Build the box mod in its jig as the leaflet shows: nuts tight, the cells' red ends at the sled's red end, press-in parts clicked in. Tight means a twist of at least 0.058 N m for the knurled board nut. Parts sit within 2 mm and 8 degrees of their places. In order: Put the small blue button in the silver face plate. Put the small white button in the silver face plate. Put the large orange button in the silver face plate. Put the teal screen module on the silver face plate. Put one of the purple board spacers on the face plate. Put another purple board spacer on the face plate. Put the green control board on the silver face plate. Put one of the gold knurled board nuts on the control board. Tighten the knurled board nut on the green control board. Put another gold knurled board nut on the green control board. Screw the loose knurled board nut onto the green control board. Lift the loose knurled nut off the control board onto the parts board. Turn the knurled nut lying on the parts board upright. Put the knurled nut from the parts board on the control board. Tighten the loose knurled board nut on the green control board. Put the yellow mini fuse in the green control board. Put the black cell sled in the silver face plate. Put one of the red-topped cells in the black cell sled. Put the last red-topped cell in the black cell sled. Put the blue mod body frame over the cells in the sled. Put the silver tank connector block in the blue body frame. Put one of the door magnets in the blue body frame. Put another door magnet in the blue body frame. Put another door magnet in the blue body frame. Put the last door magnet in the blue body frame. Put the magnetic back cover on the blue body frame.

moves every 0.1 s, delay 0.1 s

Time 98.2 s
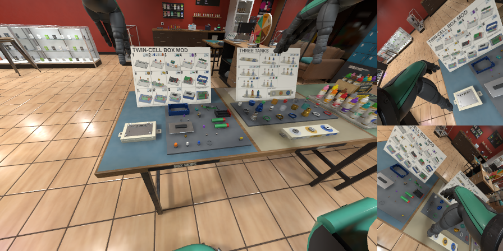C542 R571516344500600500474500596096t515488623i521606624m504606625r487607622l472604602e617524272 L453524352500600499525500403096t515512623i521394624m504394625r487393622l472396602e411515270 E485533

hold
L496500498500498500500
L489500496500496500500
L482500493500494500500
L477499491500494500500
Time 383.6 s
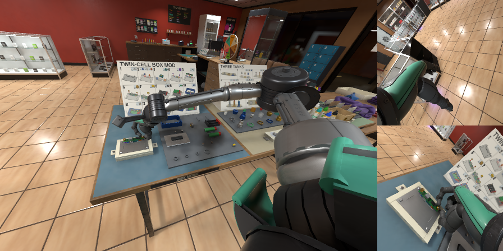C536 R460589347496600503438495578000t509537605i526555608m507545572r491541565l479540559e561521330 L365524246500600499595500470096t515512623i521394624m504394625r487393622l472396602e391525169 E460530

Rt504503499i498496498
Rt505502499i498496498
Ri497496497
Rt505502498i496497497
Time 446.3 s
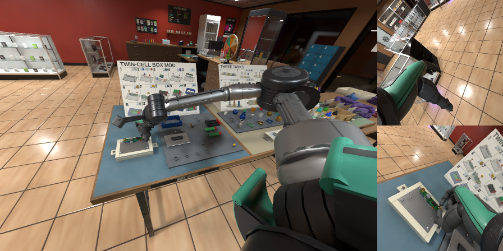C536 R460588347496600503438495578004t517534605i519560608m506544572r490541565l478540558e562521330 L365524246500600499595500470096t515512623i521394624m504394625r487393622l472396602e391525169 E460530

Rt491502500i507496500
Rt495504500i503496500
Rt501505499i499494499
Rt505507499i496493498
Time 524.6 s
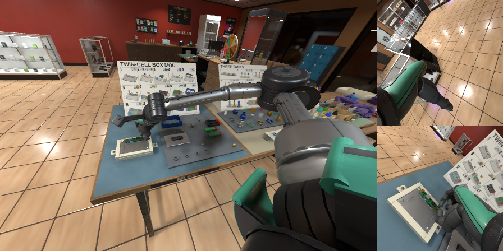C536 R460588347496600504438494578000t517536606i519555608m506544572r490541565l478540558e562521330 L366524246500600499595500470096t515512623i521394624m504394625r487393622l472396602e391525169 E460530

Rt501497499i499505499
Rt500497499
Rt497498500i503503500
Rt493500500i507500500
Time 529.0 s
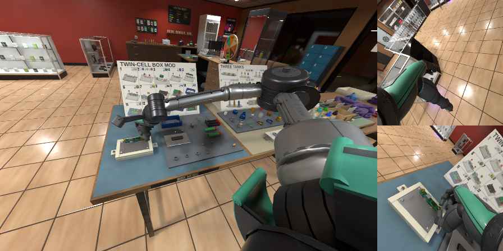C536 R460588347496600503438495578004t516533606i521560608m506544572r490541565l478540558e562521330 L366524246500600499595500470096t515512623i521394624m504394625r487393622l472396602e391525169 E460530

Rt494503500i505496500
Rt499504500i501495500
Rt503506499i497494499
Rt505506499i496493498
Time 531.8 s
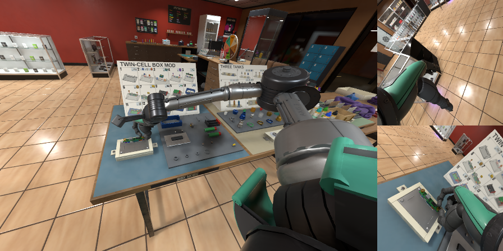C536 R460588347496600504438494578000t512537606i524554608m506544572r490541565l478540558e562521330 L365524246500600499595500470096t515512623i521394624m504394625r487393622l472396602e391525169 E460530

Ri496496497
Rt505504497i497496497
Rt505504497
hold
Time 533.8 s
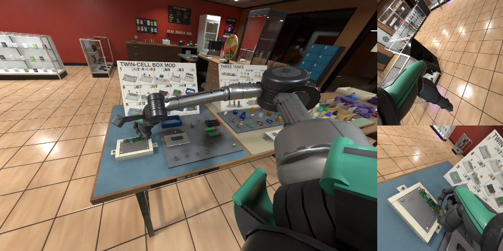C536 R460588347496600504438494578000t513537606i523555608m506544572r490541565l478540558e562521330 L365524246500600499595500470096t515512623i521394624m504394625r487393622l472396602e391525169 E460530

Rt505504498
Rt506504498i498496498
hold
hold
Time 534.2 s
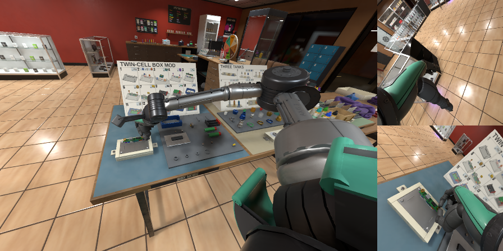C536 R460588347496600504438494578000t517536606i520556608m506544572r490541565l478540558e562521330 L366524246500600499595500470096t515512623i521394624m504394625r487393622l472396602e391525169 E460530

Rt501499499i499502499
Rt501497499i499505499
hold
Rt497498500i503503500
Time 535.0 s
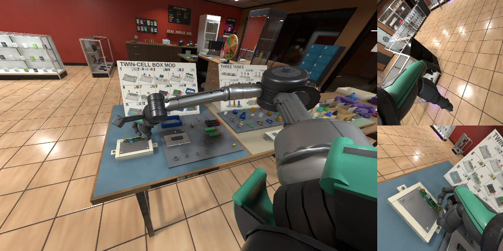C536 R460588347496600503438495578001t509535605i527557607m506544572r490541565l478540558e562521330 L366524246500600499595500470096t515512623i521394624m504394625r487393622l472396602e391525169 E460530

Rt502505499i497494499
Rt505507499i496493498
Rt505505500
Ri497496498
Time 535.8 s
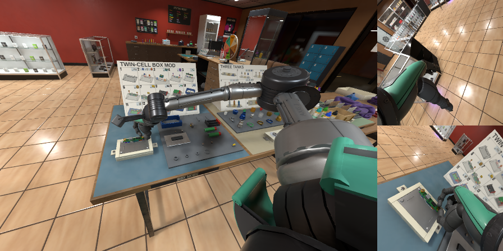C536 R460588347496600503438494578000t514537606i522555608m506544572r490541565l478540558e562521330 L365524246500600499595500470096t515512623i521394624m504394625r487393622l472396602e391525169 E460530

Rt504504498i497496498
Rt505504498
hold
Rt502499499i499501499
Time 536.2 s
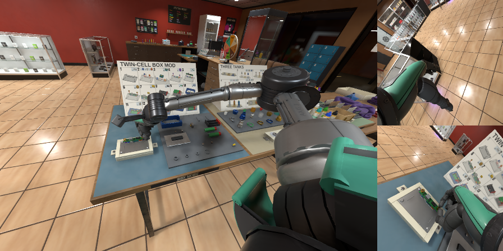C536 R460588347496600504438494578000t517536607i519556608m506544572r490541565l478540558e562521330 L365524246500600499595500470096t515512623i521394624m504394625r487393622l472396602e391525169 E460530

Rt502498499i500504500
Rt501497499i499505500
Rt498498500i501504500
R500499500t494499500i505501500
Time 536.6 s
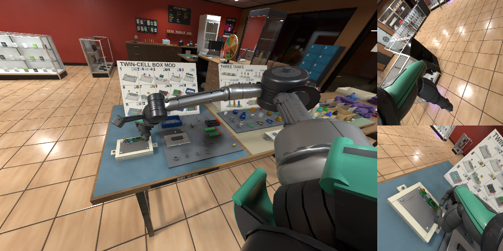C536 R460588347496600503438495578004t518534605i518560608m506544572r490541565l478540558e562521330 L365524246500600499595500470096t515512623i521394624m504394625r487393622l472396602e391525169 E460530

Rt491501500i508498500
Rt492502500i508496500
R500499500t496503500i504495499
Rt501505500i499494499
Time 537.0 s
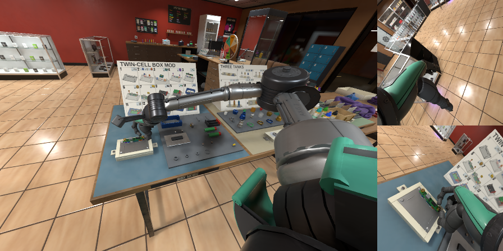C536 R460588347496600503438495578001t509535606i527557608m506544572r490541565l478540558e562521330 L366524246500600499595500470096t515512623i521394624m504394625r487393622l472396602e391525169 E460530

Rt504506499i496493498
Rt505505499i496495499
hold
hold
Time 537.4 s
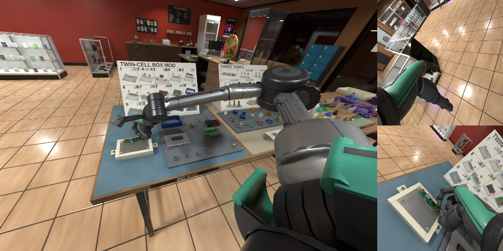C536 R460588347496600504438494578000t511538606i525554608m506544572r490541565l478540558e562521330 L366524246500600499595500470096t515512623i521394624m504394625r487393622l472396602e391525169 E460530

Rt505503498i497496497
hold
Rt506503497i496496497
Rt506504497
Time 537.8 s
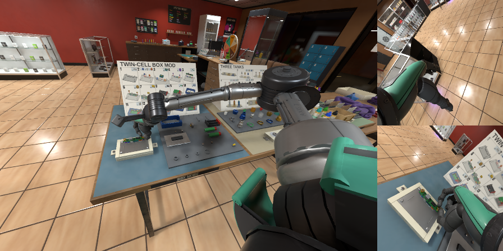C536 R460588347496600503438494578000t514537606i522555609m506544572r490541565l478540558e562521330 L366524246500600499595500470096t515512623i521394624m504394625r487393622l472396602e391525169 E460530

Ri497496497
Rt504504498
Rt502500500i499500500
Rt502498499i500502499
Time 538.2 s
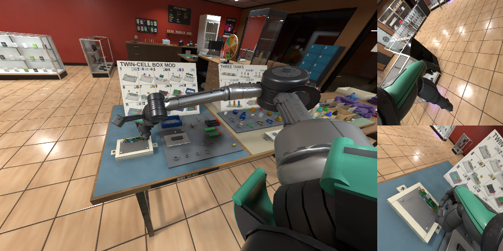C536 R460588347496600503438495578000t517536606i519556608m506544572r490541565l478540558e562521330 L366524246500600499595500470096t515512623i521394624m504394625r487393622l472396602e391525169 E460530

Rt502497499i500505499
Rt499497500
Rt496499500i504502500
Rt492500500i507499500
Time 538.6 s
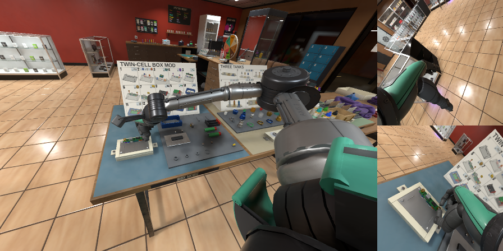C536 R460588347496600503438495578004t518533606i519560607m506544572r490541565l478540558e562521330 L365524246500600499595500470096t515512623i521394624m504394625r487393622l472396602e391525169 E460530

Rt491502500i508497500
Ri505496500
Rt498504500i500495500
Rt503506499i497494499
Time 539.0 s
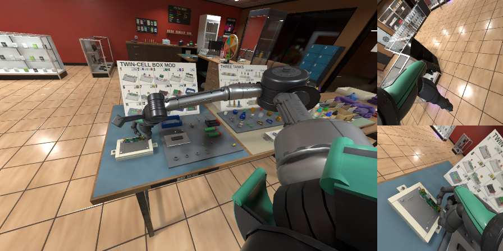C536 R460588347496600503438495578000t509536606i527556607m506544572r490541565l478540558e562521330 L365524246500600499595500470096t515512623i521394624m504394625r487393622l472396602e391525169 E460530

Rt505507498i496493498
Rt505504499i497496499
hold
hold
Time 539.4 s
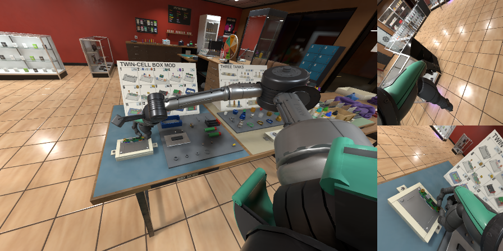C536 R460588347495600504438494578000t512538606i524554608m506544572r490541565l478540558e562521330 L366524246500600499595500470096t515512623i521394624m504394625r487393622l472396602e391525169 E460530

Rt504503498i497496497
Rt505503498
Rt506503498i497497497
Ri497496497
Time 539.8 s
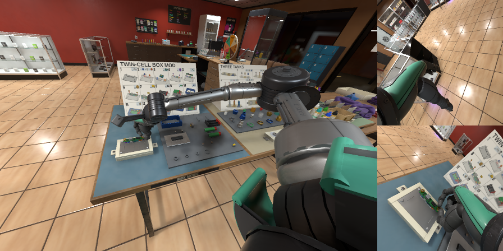C536 R460588347496600503438494578000t514537606i522555608m506544572r490541565l478540558e562521330 L365524246500600499595500470096t515512623i521394624m504394625r487393622l472396602e391525169 E460530

Rt505504498
Ri499496498
Rt501499499i499501499
Rt501498499i499504500
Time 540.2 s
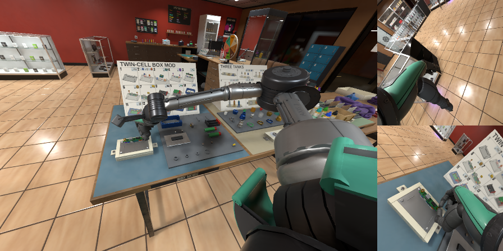C536 R460588347496600503438495578000t518536606i519556608m506544572r490541565l478540558e562521330 L366524246500600499595500470096t515512623i521394624m504394625r487393622l472396602e391525169 E460530

Rt500497499i499505500
Rt497498500i502504500
Rt493499500i506500500
Rt491501501i509497500
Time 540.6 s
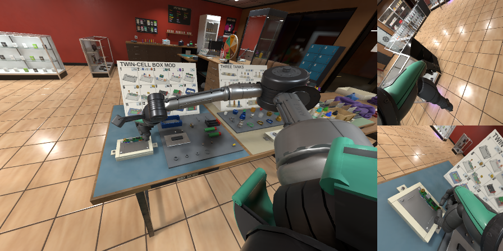C536 R460588347496600503438495578004t516534605i521560608m506544572r490541565l478540558e562521330 L366524246500600499595500470096t515512623i521394624m504394625r487393622l472396602e391525169 E460530

Rt492502500i507496500
Rt497503500i503496499
Rt502505499i498494499
Rt505507499i496493498
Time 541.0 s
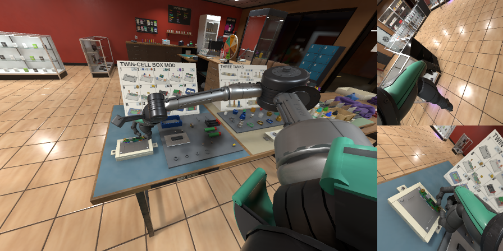C536 R460588347496600503438495578000t509536606i527556607m506544572r490541565l478540558e562521330 L366524246500600499595500470096t515512623i521394624m504394625r487393622l472396602e391525169 E460530

Rt505505499i496495498
hold
Ri497497498
Rt505503498i497496498
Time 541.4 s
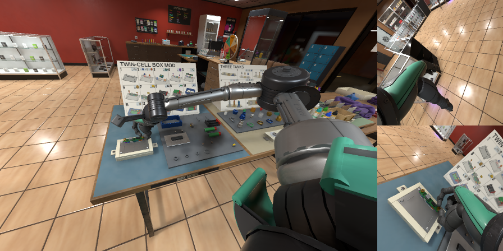C536 R460588347496600504438494578000t512538606i525554608m506544572r490541565l478540558e562521330 L366524246500600499595500470096t515512623i521394624m504394625r487393622l472396602e391525169 E460530

Ri497496498
Rt505503497i496496497
Rt505503497
hold
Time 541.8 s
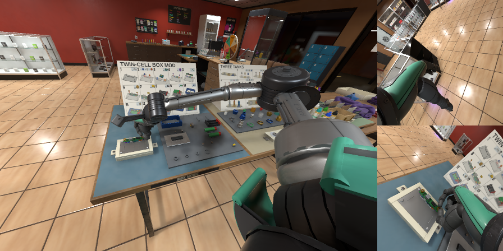C536 R460588347496600503438494578000t515536606i521555608m506544572r490541565l478540558e562521330 L365524246500600499595500470096t515512623i521394624m504394625r487393622l472396602e391525169 E460530

Rt504505498
Rt501500500i499500500
Rt501499500i499503500
Rt501497499i499505499
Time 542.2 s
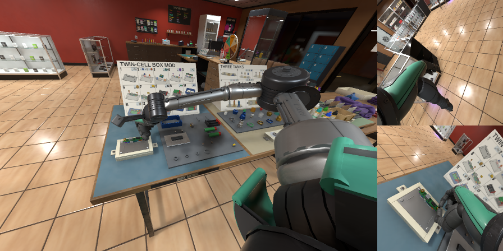C536 R460588347496600503438495578000t519536606i519556608m506544572r490541565l478540558e562521330 L366524246500600499595500470096t515512623i521394624m504394625r487393622l472396602e391525169 E460530

Rt499497500i501504500
Rt494499500i504502500
Rt491501500i508499500
Rt491502500i508497500
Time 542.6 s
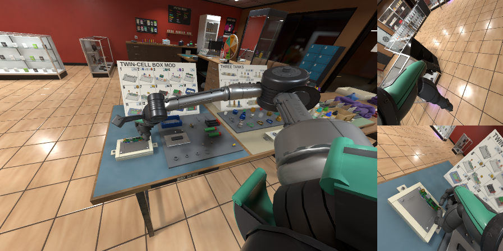C536 R460588347496600503438495578003t514534606i523560608m506544572r490541565l478540558e562521330 L366524246500600499595500470096t515512623i521394624m504394625r487393622l472396602e391525169 E460530

Rt495502500i505496500
Rt500504499i500495499
Rt503506499i496493498
Rt504506499i495493498
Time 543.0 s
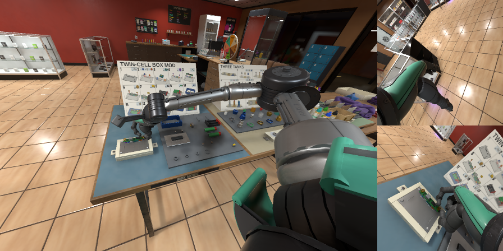C536 R460588347496600503438495578000t510538605i526554607m506544572r490541565l478540558e562521330 L366524246500600499595500470096t515512623i521394624m504394625r487393622l472396602e391525169 E460530

Rt504503500i497496499
Ri497496498
Rt505503498
Rt505503498i497497497
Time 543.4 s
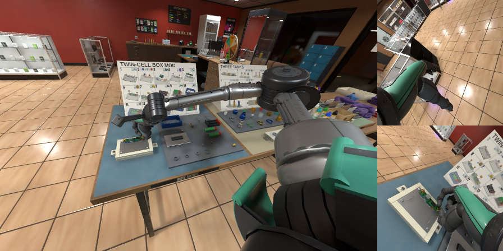C536 R460588347495600504438494578000t512537606i524554609m506544572r490541565l478540558e562521330 L366524246500600499595500470096t515512623i521394624m504394625r487393622l472396602e391525169 E460530

Rt506503498i497496497
Ri497496497
Rt504504498i497496498
Rt504504498
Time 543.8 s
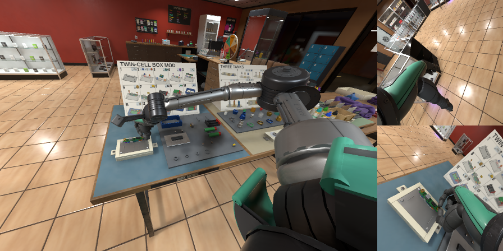C536 R460588347496600503438494578000t515536606i521555608m506544572r490541565l478540558e562521330 L365524246500600499595500470096t515512623i521394624m504394625r487393622l472396602e391525169 E460530

hold
Rt502499499i500502499
Rt502497499i500505499
Rt501497499
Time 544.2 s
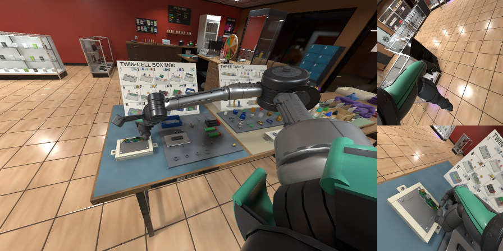C536 R460588347496600503438495578000t518535605i519557607m506544572r490541565l478540558e562521330 L366524246500600499595500470096t515512623i521394624m504394625r487393622l472396602e391525169 E460530

Rt497498500i503503500
Rt492500500i506499500
Rt490501500i508497500
Rt493502500i506496500
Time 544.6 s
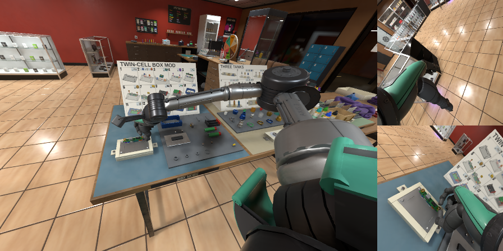C536 R460588347496600503438495578003t513534605i523559607m506544572r490541565l478540558e562521330 L366524246500600499595500470096t515512623i521394624m504394625r487393622l472396602e391525169 E460530

Rt498503500i502496500
Rt502506500i497494499
Rt505507499i496493498
Rt505505499
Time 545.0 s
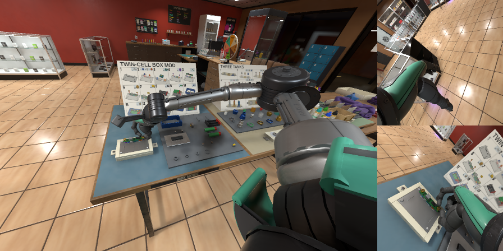C536 R460588347496600504438494578000t510538606i525553607m506544572r490541565l478540558e562521330 L366524246500600499595500470096t515512623i521394624m504394625r487393622l472396602e391525169 E460530

Ri497496499
Rt504503498i496497498
Rt505503498
Rt505503498i497497497
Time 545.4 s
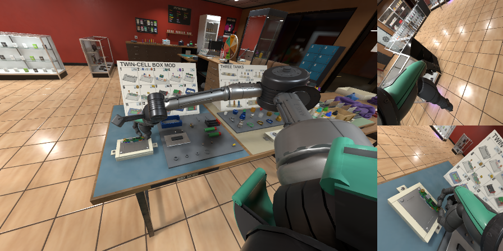C536 R460588347495600504438494578000t512537606i523555609m506544572r490541565l478540558e562521330 L365524246500600499595500470096t515512623i521394624m504394625r487393622l472396602e391525169 E460530

Rt505504497
Rt505504497i497496497
Rt505504497
hold
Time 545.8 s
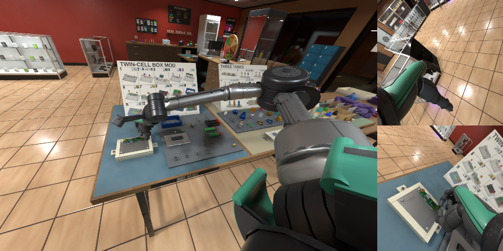C536 R460588347496600503438495578000t517536606i519556608m506544572r490541565l478540558e562521330 L366524246500600499595500470096t515512623i521394624m504394625r487393622l472396602e391525169 E460530

Rt501499500i500501500
Rt501498500i500504500
Rt500497500i499505500
Rt498498500i501504500
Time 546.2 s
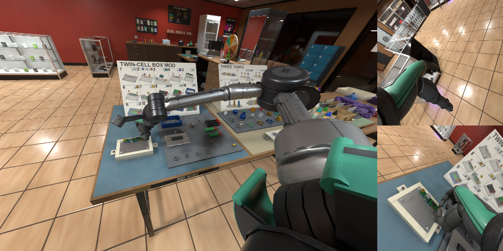C536 R460588347496600503438495578002t519535606i518559608m506544572r490541565l478540558e562521330 L365524246500600499595500470096t515512623i521394624m504394625r487393622l472396602e391525169 E460530

Rt494499500i505501500
Rt491501500i508498500
Rt491502500i507496500
Rt496503500i504495500
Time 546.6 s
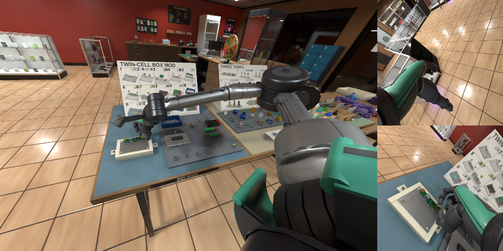C536 R460588347496600503438495578003t511534606i525559608m506544572r490541565l478540558e562521330 L366524246500600499595500470096t515512623i521394624m504394625r487393622l472396602e391525169 E460530

Rt501505499i499494499
Rt504506499i496494498
Rt505505499i496495498
hold
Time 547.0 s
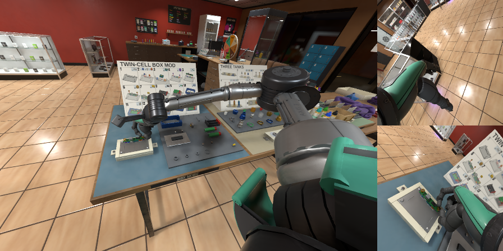C536 R460588347496600504438494578000t510538606i525554608m506544572r490541565l478540558e562521330 L366524246500600499595500470096t515512623i521394624m504394625r487393622l472396602e391525169 E460530

Rt505503499
Ri497496497
Rt505503498
Ri497496497
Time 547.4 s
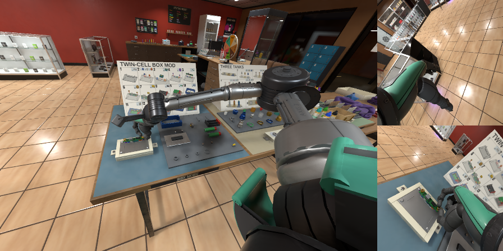C536 R460588347496600503438494578000t513537606i523555608m506544572r490541565l478540558e562521330 L365524246500600499595500470096t515512623i521394624m504394625r487393622l472396602e391525169 E460530

Rt505503497i497496497
Rt505504497
hold
Rt502500500i499500500
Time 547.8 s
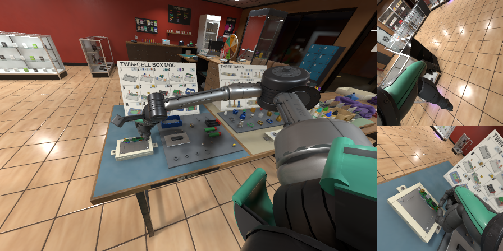C536 R460588347496600503438495578000t518536606i519555608m506544572r490541565l478540558e562521330 L366524246500600499595500470096t515512623i521394624m504394625r487393622l472396602e391525169 E460530

Rt501499500i499503500
Rt501497499i499505500
Rt499497499i500504499
Rt496498500i504502500
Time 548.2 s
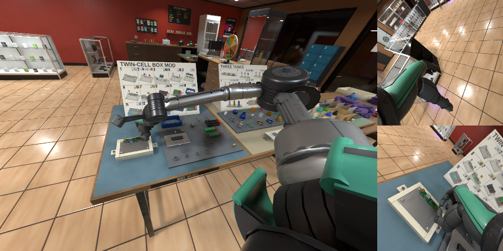C536 R460588347496600503438495578003t518534605i518559608m506544572r490541565l478540558e562521330 L365524246500600499595500470096t515512623i521394624m504394625r487393622l472396602e391525169 E460530

Rt492500500i507499500
Rt491502500i509497500
Rt493503500i505496500
Rt499504500i501495499
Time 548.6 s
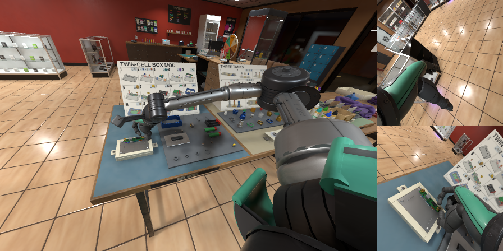C536 R460588347496600503438495578002t510534605i527558608m506544572r490541565l478540558e562521330 L366524246500600499595500470096t515512623i521394624m504394625r487393622l472396602e391525169 E460530

Rt503506499i496494498
Rt505506499i496493498
Ri497496499
Rt504503499
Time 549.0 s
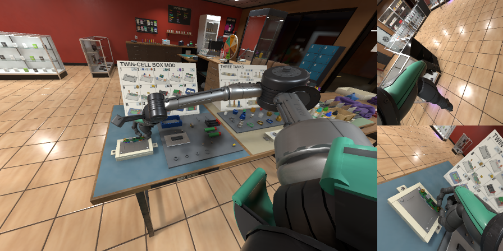C536 R460588347496600504438494578000t510538606i525553608m506544572r490541565l478540558e562521330 L366524246500600499595500470096t515512623i521394624m504394625r487393622l472396602e391525169 E460530

Rt505503498i497497498
Rt506503498i497497498
Ri496497498
Rt505504497
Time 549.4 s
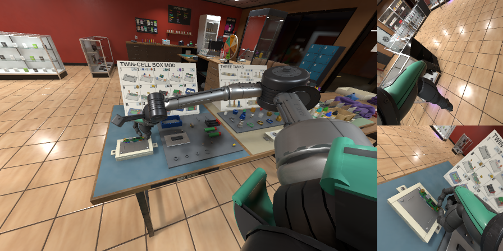C536 R460588347496600504438494578000t514537606i523555608m506544572r490541565l478540558e562521330 L366524246500600499595500470096t515512623i521394624m504394625r487393622l472396602e391525169 E460530

Rt504504497i497496497
Rt505504498
hold
Rt502503498i501497498
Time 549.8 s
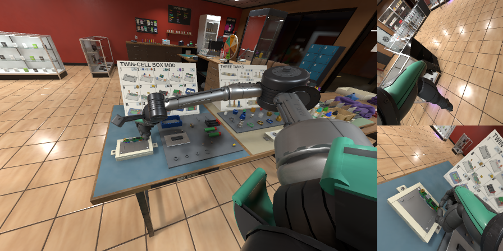C536 R460588347496600504438495578000t517536606i519556608m506544572r490541565l478540558e562521330 L366524246500600499595500470096t515512623i521394624m504394625r487393622l472396602e391525169 E460530

Rt501500499i500501499
Rt501497499i500504500
Ri499505500
Rt500497500
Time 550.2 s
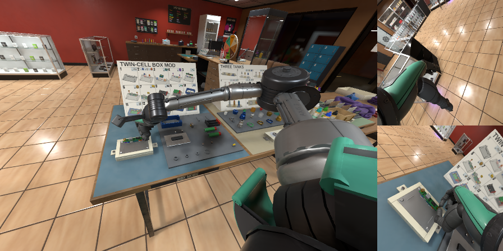C536 R460588347496600503438495578003t519534605i519559608m506544572r490541565l478540558e562521330 L365524246500600499595500470096t515512623i521394624m504394625r487393622l472396602e391525169 E460530

Rt499499500
Ri501500500
Rt501500500i500499500
Rt500500501i500501500
Rt499499501m500499502r500499501l501499501
hold
R500500500
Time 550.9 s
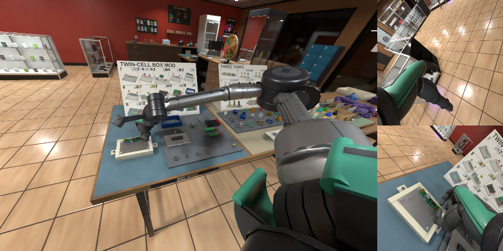C536 R460588347496600503438495578005t518533606i518561608m506544574r490540565l478540559e562521330 L366524246500600499595500470096t515512623i521394624m504394625r487393622l472396602e391525169 E460530

R500501500
R499502500
hold
hold
hold
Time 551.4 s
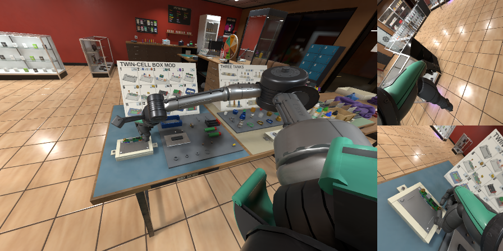C536 R460589347496600503438495578005t518532606i518562608m506543574r490540566l479539559e561521330 L365524246500600499595500470096t515512623i521394624m504394625r487393622l472396602e391525169 E460530

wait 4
Rt500504500i500496500
Rt500505500i500495500
Ri500495500
Ri501495500
Rt500497500i500499500
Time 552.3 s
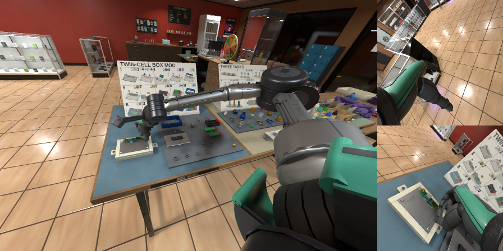C536 R460589347496600504438494578000t518536606i518557608m506543574r490540566l479539559e561521330 L366524246500600499595500470096t515512623i521394624m504394625r487393622l472396602e391525169 E460530

Rt500500498i500498498m500500498r500500499l500500499
Ri500498498m500500497r500500497l500500497
Rt501503499i501496498m500500497
Rt500502500m500500497r500500497l501500497
